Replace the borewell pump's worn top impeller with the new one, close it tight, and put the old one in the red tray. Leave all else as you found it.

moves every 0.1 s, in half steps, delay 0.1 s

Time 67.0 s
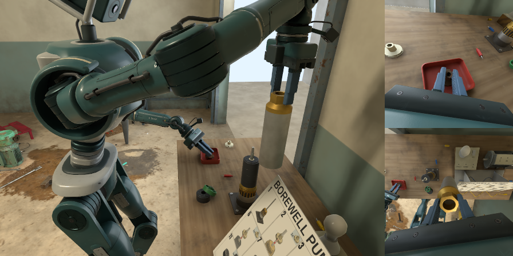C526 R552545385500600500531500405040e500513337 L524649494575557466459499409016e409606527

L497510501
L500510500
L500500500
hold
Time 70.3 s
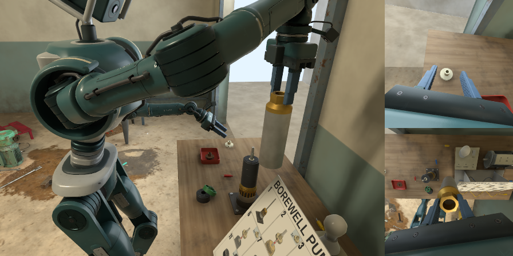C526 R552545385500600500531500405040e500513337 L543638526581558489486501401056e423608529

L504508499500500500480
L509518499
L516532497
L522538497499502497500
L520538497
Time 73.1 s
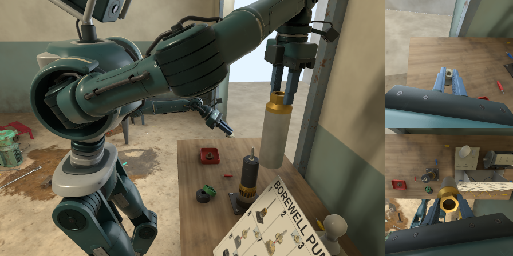C526 R552545385500600500531500405040e500513337 L548629511578557474469501405016e430606532

L488444396500532500500
L487448392500532500500
L489450392498530499500
L490452390497530501500
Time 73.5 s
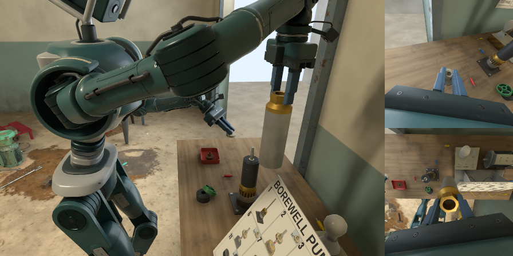C526 R552545385500600500531500405040e500513337 L545618489571557458448501414016e435605533

L492452391499532502500
L493452392500532500500
L495454392498530499500
L497452393498530499500
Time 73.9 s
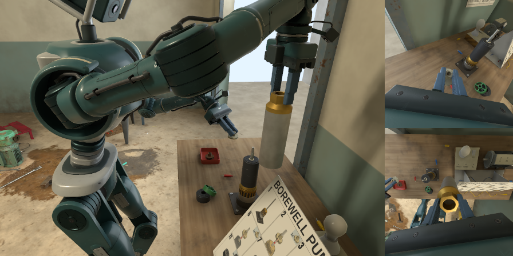C526 R552545385500600500531500405040e500513337 L543608466559557443431500428016e447606529

L501452394500530500500
L505450396500530500500
L508450399500530500500e583486444
L513452409500528500500
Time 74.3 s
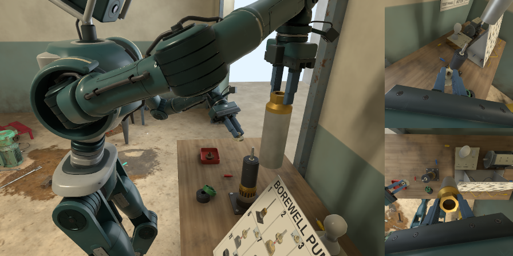C526 R552545385500600500531500405040e500513337 L544598444545557432417500445016e463605521

L515456421500524500500
L513468445498518499500
L507478467498512499500
L503490486
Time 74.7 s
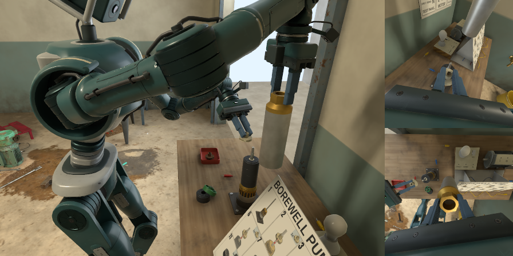C526 R552545385500600500531500405040e500514337 L546590428533557425409500459016e478599510

hold
hold
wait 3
L502500494
L505500485500498500500
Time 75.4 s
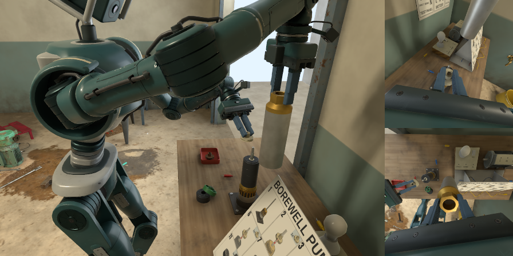C526 R552545385500600500531500405040e500513337 L547589428533557425409500460016e479599509

L510500472500494500500
L513500462500492500500
L513500462501494498500
L510502472501496498500
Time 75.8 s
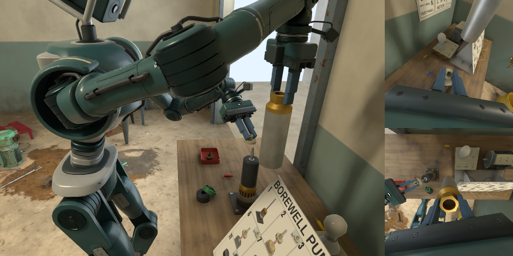C526 R552545385500600500531500405040e500513337 L549590423535557426410499457016e481599505

L505508485
L502508494500498500500
L498506499
L498502499
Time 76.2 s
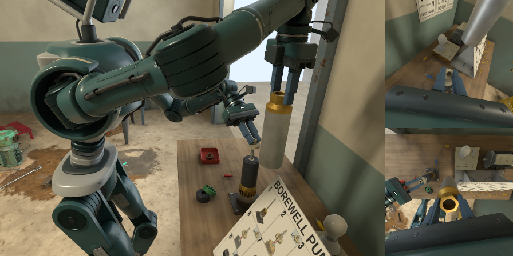C526 R552545385500600500531500405040e500514337 L550591418537557427411500455016e482599502

hold
hold
L498502499
L497506501
L499508502
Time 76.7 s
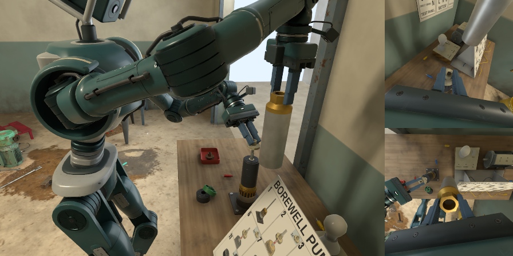C526 R552545385500600500531500405040e500514337 L550592418537557427411500455016e482599502

L500510500
L498510499
L498510499
L499510502
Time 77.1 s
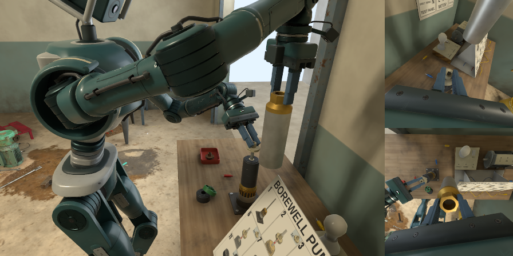C526 R552545385500600500531500405040e500514337 L550594418537557427411500455016e481600502

L499510502
L498510499
L498510499
L500510500
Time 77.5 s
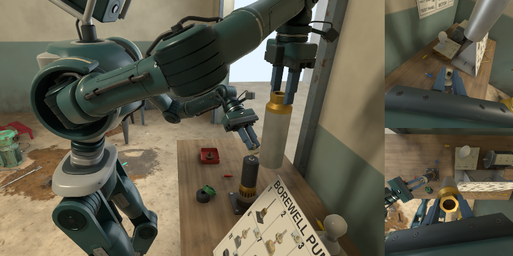C526 R552545385500600500531500405040e500514337 L550596418537557427411500455016e480601502

L500510500e493508495
L498510499e491508495
L498512499
L500510500
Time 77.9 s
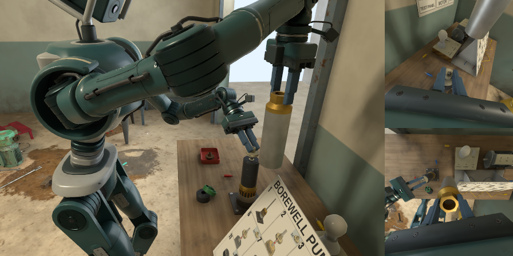C526 R552545385500600500531500405040e500514337 L550598418537557427411500455016e479602502

L500510500
L498510499
L498512499
L500510500
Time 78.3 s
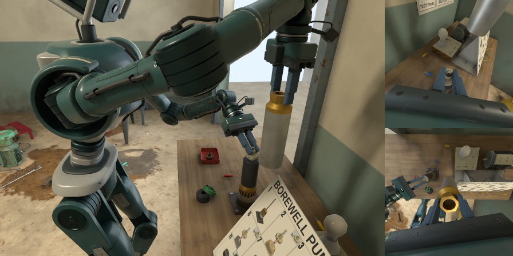C526 R552545385500600500531500405040e500513337 L550600418537557427411500454016e478602502

L500510500
L498510499
L498510499
L498508499
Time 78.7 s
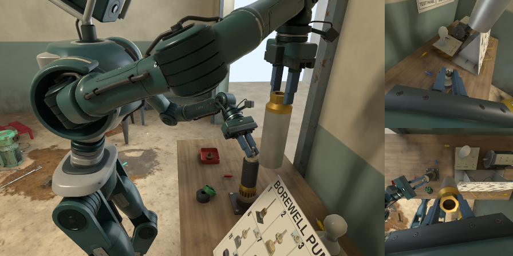C526 R552545385500600500531500405040e500513337 L550603418537557427411500455016e477603502

hold
hold
L500500500500500500500
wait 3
L500500500500500500522
